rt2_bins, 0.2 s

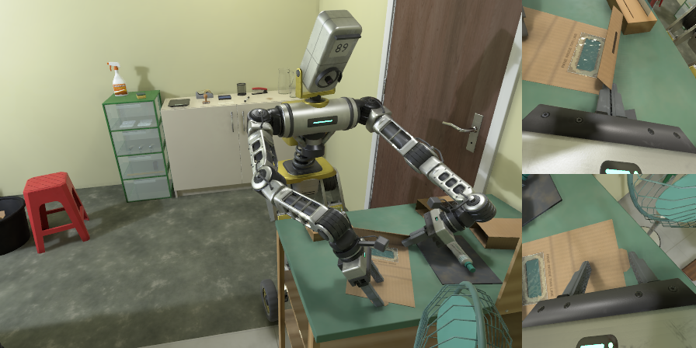R 666 -95 17, 29 49 -82, 84 -54 -3, 68. L 530 88 19, -40 -63 -67, -84 54 -1, 1. Base. Camera 1185 -507 638, -87 22 -44, 26 96 -4

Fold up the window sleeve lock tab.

0 125 130 128 128 128 128 98 128 128 128 128 128 128 255 128 128 128
